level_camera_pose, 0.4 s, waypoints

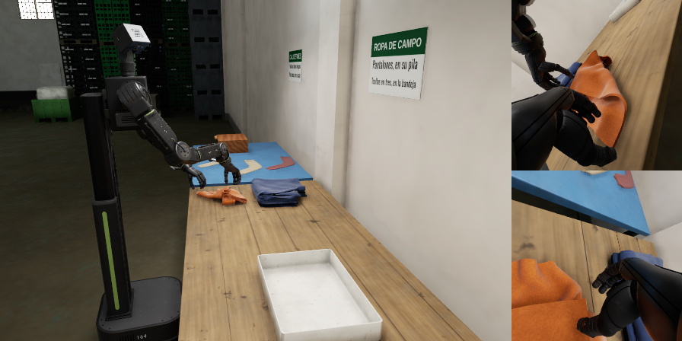R -142 597 1839, 0 96 -27, 64 21 74, 45, tips 12 10 105, 17 68 105, 4 69 105, -10 69 102, -23 71 92. L -333 634 1891, 18 98 -10, -85 21 48, 46, tips 12 -10 105, 18 -69 105, 4 -68 106, -11 -69 102, -24 -71 92. Base. Camera 1470, 0 28 96, 100 1 0
R464649710500596473564521574045t500500500i500500500m500500500r500500500l500500500 L417659723518598490415521548046t500500500i500500500m500500500r500500500l500500500 B500500500

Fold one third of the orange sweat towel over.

R464655710500596473564521574045l500499500 L417663723i500501500r500501500
